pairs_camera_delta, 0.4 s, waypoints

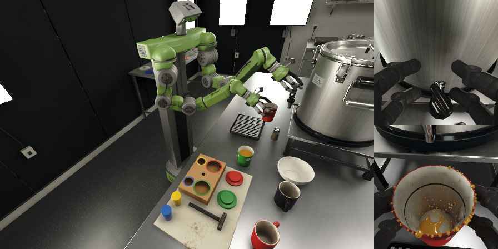R 497 -87 1016, 83 56 -2, -41 58 -71, 69, tips 18 -45 146, 18 40 146, -18 39 146, -18 -41 147. L 588 -196 897, 75 67 -2, -51 55 -66, 33, tips 18 25 146, 18 -25 147, -18 -25 147, -18 25 147. Base. Camera 751, -8 -79 -60

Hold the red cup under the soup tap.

R: position x=+6 y=+1 z=+2 rotation rx=-0.3 ry=-0.6 rz=-0.9 grip=-15 thumb thumb_x=+0 thumb_y=+8 thumb_z=+0 index index_x=+0 index_y=-14 index_z=-2 middle middle_x=+0 middle_y=-13 middle_z=-2 ring ring_x=+0 ring_y=+15 ring_z=-2 | L: position x=+0 y=+0 z=+0 rotation rx=+0.0 ry=-0.3 rz=-0.4 grip=+1 thumb thumb_x=+0 thumb_y=+0 thumb_z=+0 index index_x=+0 index_y=+0 index_z=-1 middle middle_x=+0 middle_y=+0 middle_z=-1 ring ring_x=+0 ring_y=-1 ring_z=-1 | base forward=+0 left=+0 turn_left=+0.0
